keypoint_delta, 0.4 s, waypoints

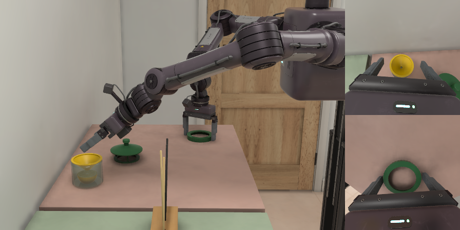R 103 542 1561, 0 100 0, -84 0 54, 110. L -231 420 1162, -76 63 14, 18 0 98, 103. Base. Camera 1406, 0 28 96, 100 0 0

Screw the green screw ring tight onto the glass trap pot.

R500500500487499509514499492 L500500500
